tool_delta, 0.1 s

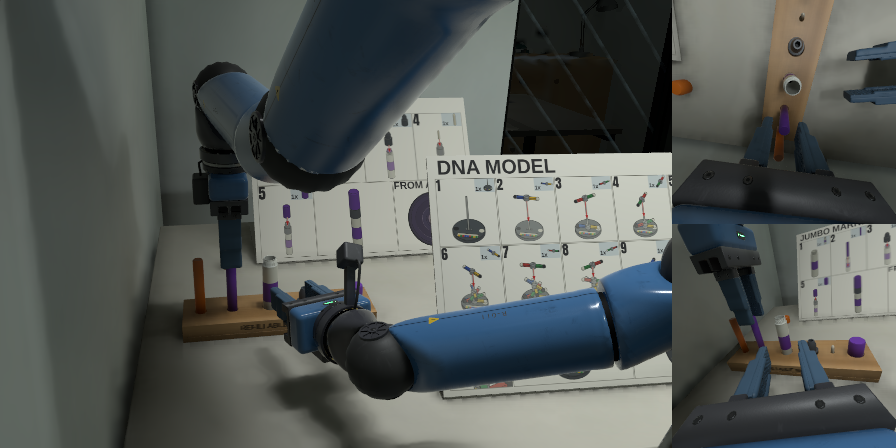R -45 388 743, -45 14 88, 89 0 46, 38. L -139 356 807, 0 100 0, 19 0 -98, 32. Base. Camera 469, 1 36 93, 100 -2 0

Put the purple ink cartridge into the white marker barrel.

R500500500 L500500500500500500476 B500500500
